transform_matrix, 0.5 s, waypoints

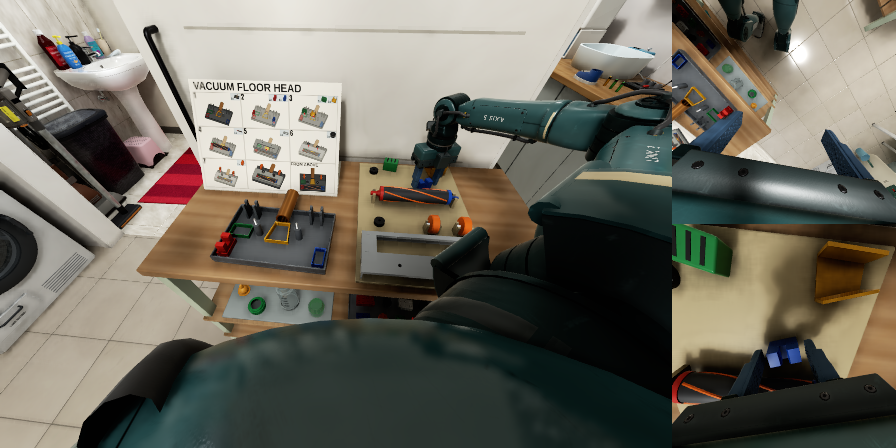R 389 -570 880, 0 0 -100, -36 -93 0, 55. L 364 203 1162, 0 0 -100, 0 100 0, 110. Base. Head -34 49. Camera 94 -44 1301, 55 -37 -75, -57 -82 0
right matrix: 0.932 -0.364 0.003 0.389 -0.364 -0.932 0.000 -0.570 0.003 -0.001 -1.000 0.880; gripper: 0.055
left matrix: -1.000 -0.001 0.000 0.364 -0.001 1.000 0.000 0.203 0.000 0.000 -1.000 1.162; gripper: 0.110
base: 0.000 0.000 0.000
head: -0.601 0.847

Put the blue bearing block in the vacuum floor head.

right matrix: 0.935 -0.355 0.011 0.389 -0.355 -0.935 -0.004 -0.570 0.012 0.000 -1.000 0.880; gripper: 0.030
left matrix: -1.000 0.000 -0.001 0.364 0.000 1.000 0.000 0.203 0.001 0.000 -1.000 1.162
head: -0.600 0.847
